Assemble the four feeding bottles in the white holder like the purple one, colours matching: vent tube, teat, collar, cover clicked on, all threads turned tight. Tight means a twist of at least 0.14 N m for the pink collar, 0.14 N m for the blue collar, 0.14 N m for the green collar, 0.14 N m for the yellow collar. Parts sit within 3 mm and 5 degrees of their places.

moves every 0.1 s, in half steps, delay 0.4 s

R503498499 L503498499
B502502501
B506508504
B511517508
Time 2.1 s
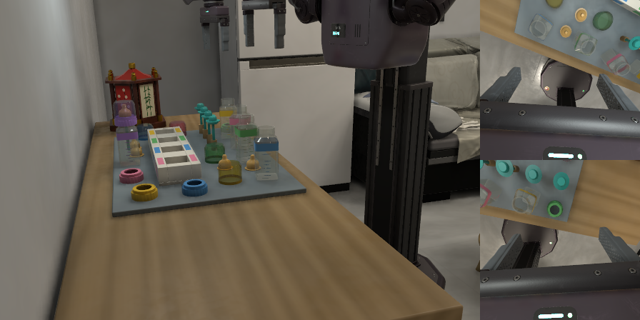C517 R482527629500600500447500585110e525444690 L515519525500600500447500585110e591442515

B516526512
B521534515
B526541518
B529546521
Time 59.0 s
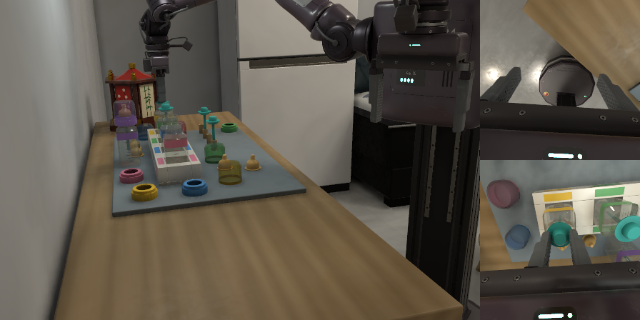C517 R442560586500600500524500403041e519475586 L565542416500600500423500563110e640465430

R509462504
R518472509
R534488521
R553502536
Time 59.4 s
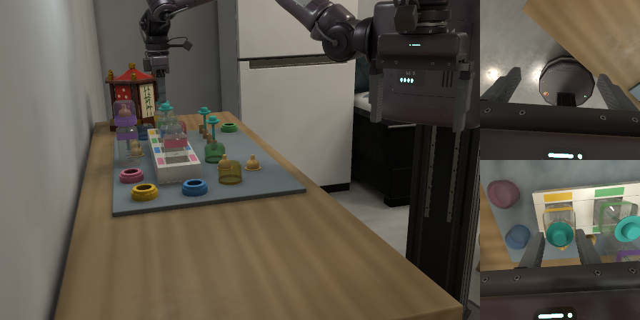C517 R443558586500600500524500403044e520474585 L565542416500600500423500563110e640465430

R570514547
R579522551
R579528548
R575532546
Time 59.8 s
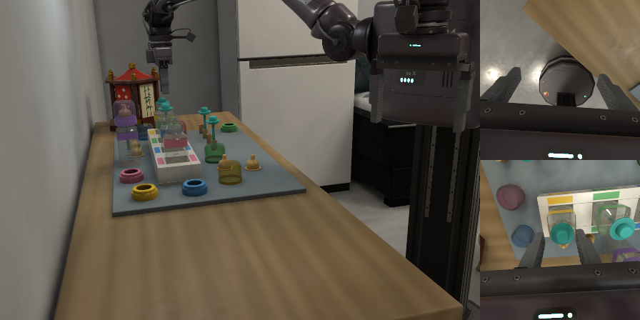C517 R447554590500600500524500403044e526471590 L565542416500600500423500563110e640465430

R559530537
R541526525
R523518513
R510506507
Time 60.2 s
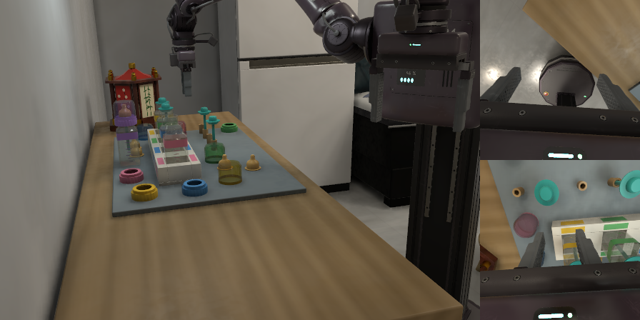C517 R466560602500600500524500403044e540471601 L565542416500600500423500563110e640465430

hold
R503498499
hold
R503508499
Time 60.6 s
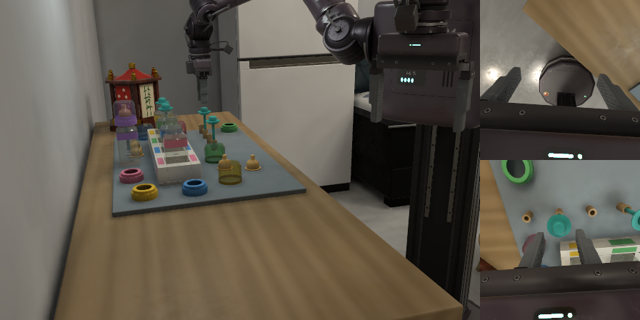C517 R471565605500600500524500403044e545471604 L565542416500600500423500563110e640465430

R503524499
R503530499
R502524501
R502514501
hold
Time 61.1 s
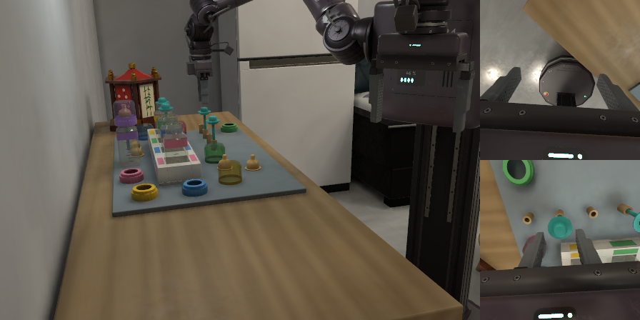C517 R471567605500600500524500403044e544472605 L565542416500600500423500563110e640465430

hold
hold
hold
R503498499500500500474
